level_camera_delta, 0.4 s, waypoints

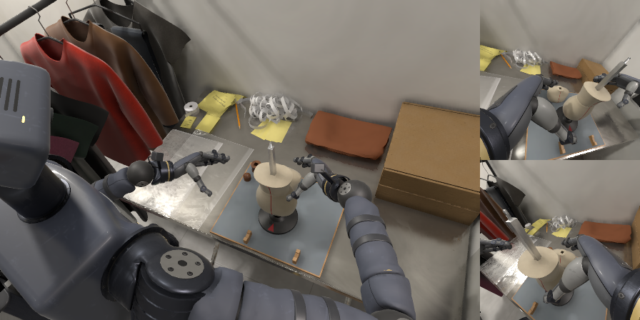R 47 751 548, -72 66 22, 28 -1 96, 96, tips 15 -18 119, 21 111 122, 4 113 122, -13 113 118, -28 111 98. L -171 756 586, 81 50 -30, -35 1 -94, 96, tips 15 20 119, 21 -112 121, 4 -114 121, -13 -114 117, -28 -112 97. Base. Camera 1005, -11 76 64, 99 14 0

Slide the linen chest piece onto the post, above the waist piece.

R522495494t500500500i500504497m500501500r500500500l500500500 L500500500t500500500i500496497m500500500r500500500l500500500 B500500500
